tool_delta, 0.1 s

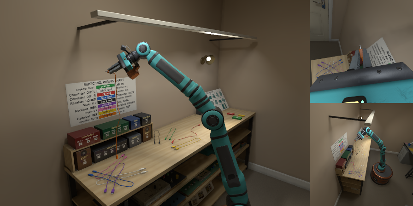R -257 82 1141, -87 49 -9, -43 -63 64, 10. Camera 733, 0 24 97, 100 1 0

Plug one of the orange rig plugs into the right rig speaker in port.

R513511491500501499490
